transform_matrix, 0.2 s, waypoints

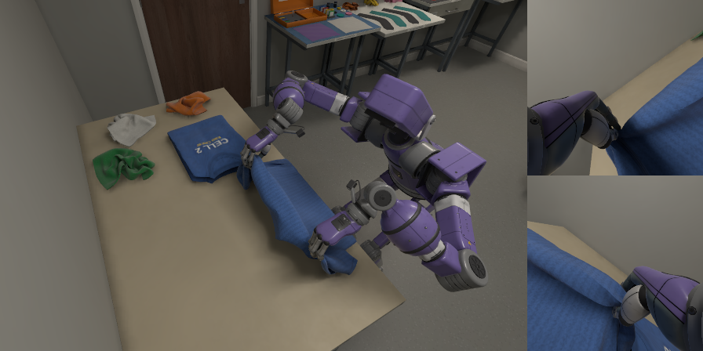R 598 -192 947, 26 2 -97, 96 9 26, 1, tips 10 46 121, 18 60 126, 4 64 127, -13 57 120. L 599 185 953, 26 0 -97, -97 0 -26, 0, tips 11 -49 121, 19 -58 125, 3 -57 126, -12 -51 122. Base. Camera 945 480 1697, -34 -59 -73, -88 48 2
right matrix: -0.089 0.962 0.256 0.598 0.996 0.086 0.024 -0.192 0.001 0.257 -0.966 0.947; gripper: 0.001; thumb: 0.010 0.046 0.121; index: 0.018 0.060 0.126; middle: 0.004 0.064 0.127; ring: -0.013 0.057 0.120
left matrix: -0.004 -0.966 0.260 0.599 -1.000 0.004 -0.001 0.185 -0.001 -0.260 -0.966 0.953; gripper: 0.000; thumb: 0.011 -0.049 0.121; index: 0.019 -0.058 0.125; middle: 0.003 -0.057 0.126; ring: -0.012 -0.051 0.122
base: 0.000 0.000 0.000

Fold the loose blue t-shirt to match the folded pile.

right matrix: -0.090 0.962 0.258 0.598 0.996 0.086 0.024 -0.193 0.001 0.259 -0.966 0.947; gripper: 0.000; thumb: 0.019 0.073 0.106; index: 0.020 0.036 0.115; middle: 0.005 0.048 0.120; ring: -0.012 0.055 0.120
left matrix: -0.004 -0.965 0.261 0.598 -1.000 0.004 0.000 0.185 -0.001 -0.261 -0.965 0.953; thumb: 0.020 -0.074 0.105; index: 0.020 -0.036 0.115; middle: 0.005 -0.046 0.120
base: 0.012 0.002 0.000
